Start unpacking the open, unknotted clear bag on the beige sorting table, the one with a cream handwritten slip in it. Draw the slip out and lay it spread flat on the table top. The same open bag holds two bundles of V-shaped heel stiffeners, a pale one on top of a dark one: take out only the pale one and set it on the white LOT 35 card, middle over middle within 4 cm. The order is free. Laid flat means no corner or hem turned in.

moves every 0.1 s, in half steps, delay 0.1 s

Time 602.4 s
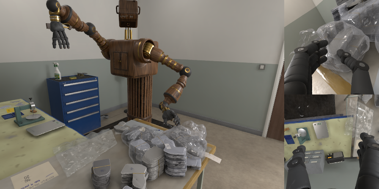C516 R363499527501600503576501434126t500425645i523574647m500574647r477574647e389465607 L548619495515519403416554497021t500521645i523482647m500482647r477483646e585546593

hold
hold
hold
hold
hold
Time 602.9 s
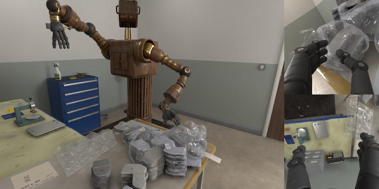C516 R363499527501600503576501434126t500425645i523574647m500574647r477574647e389465607 L548619495515519403416554498020t500520645i523482647m500482647r477483646e585546593

hold
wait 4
L507498507497512509500t500506500i500493500m500494500r500493500
L516496509493524519500t500514500i500485500m500485500r500485500
L520496508493530522500t500519500i500481500m500481500r500481500
L520496508493530522500
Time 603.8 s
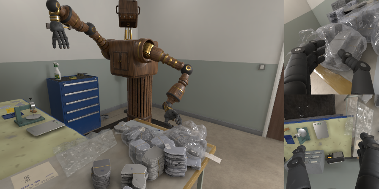C516 R363499527501600503576501434126t500425645i523574647m500574647r477574647e389465607 L550618495502517401412546506036t500527645i523473647m500474647r477474647e587541591

L520494508493528522500
L517494508493528522500
L515496504495530518500
L513496501499532513500t500501500
L511496498503532505500
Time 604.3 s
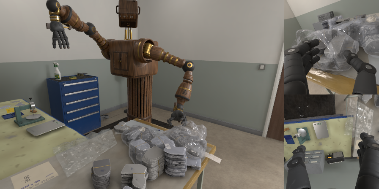C516 R363499527501600503576501434126t500425645i523574647m500574647r477574647e389465607 L554618496472509405410531530059t500539645i523463647m500463647r477463646e589534588

L510498493506534498500
L509498492507536496500
L508496490507536496500
L508494490507536496500
L506494491507532496500
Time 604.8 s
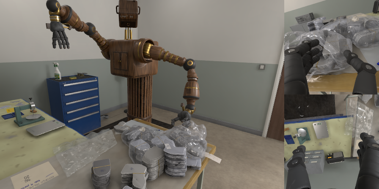C516 R363499526501600503576501434126t500425645i523574647m500574647r477574647e389465607 L557618493439516422428529563059t500539645i523463647m500463647r477463646e588530579

L503496498505520497500
hold
hold
hold
hold
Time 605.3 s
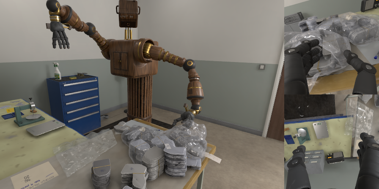C516 R363499527501600503576501434126t500425645i523574647m500574647r477574647e389465607 L557618492433519428434528569059t500539645i523463647m500463647r477463646e587531578

hold
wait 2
L490502499498494501500
L483510492498488501500
L482512491497486499500
L483510489497488499500
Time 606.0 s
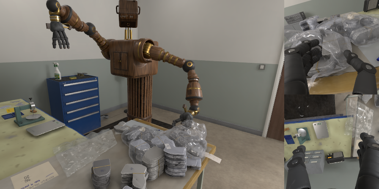C516 R363499527501600503576501434126t500425645i523574647m500574647r477574647e389465607 L555620490437518424430528565059t500539645i523463647m500463647r477463646e587535580

L483506489498490501500
L484502491498492501500
L489498495
L496496501
hold
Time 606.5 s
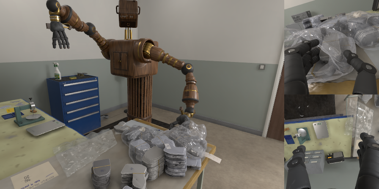C516 R363499527501600503576501434126t500425645i523574647m500574647r477574647e389465607 L552623487443517420425529560059t500540645i523463647m500463647r477463646e586538582

hold
hold
Lt500499499
L498496504
hold
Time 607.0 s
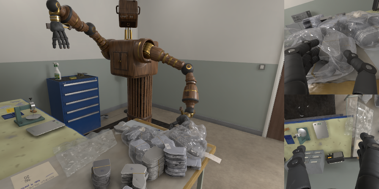C516 R363499527501600503576501434126t500425645i523574647m500574647r477574647e389465607 L552623487443517420425529560060t500540645i523463647m500463647r477463646e586538582

hold
Lt500499500
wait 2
Lt500490501r500511500
Lt500485503r500509502
Lt500483502r500509502
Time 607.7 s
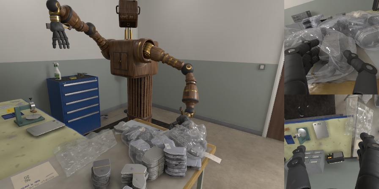C516 R363499527501600503576501434126t500425645i523574647m500574647r477574647e389465607 L552623487443517420425529560056t500536645i523463647m500463647r477466647e585539582

Lt500481500r500509502
L499496503t500478497r500512500
Lt500476495r500514499
Lt500473492
Lt500471489
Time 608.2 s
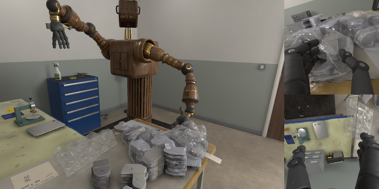C516 R363499527501600503576501434126t500425645i523574647m500574647r477574647e389465607 L552623487443517420425529560045t500525648i523463647m500463647r477461651e585539582

Lt500469485
Lt500469484
Lt500471483
Lt500474486
Lt500481489r501522498
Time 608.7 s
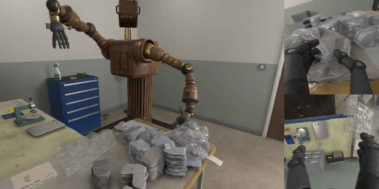C516 R363499527501600503576501434126t500425645i523574647m500574647r477574647e389465607 L552623487443517420425529560031t500509642i523463647m500461647r477456651e585539582

Lt500485491m498503500r503511499
Lt500490493m500501500r506503499
Lt500493495r500508498
hold
Lr500509499
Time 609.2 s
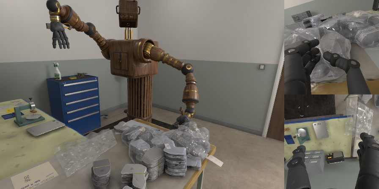C516 R363499526501600503576501434126t500425645i523574647m500574647r477574647e389465607 L553623487443517420425529560010t500489630i523463647m500462647r477471650e585539582

Lr500507500
Lr500507500
Lr500507499
Lr500507499
hold
